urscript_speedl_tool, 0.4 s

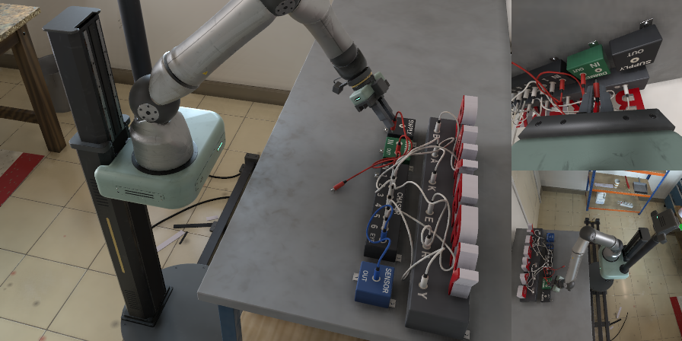R 322 838 1167, 57 73 -37, 57 -2 82, 11. Base. Camera 1764, -2 65 76, 100 4 0

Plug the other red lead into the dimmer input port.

speedl(in_tool([0.011, 0.016, 0.067, 0.00, -0.05, 0.01]), a=5)
rq_move(254)
set_base([0.000, 0.000, 0.000])
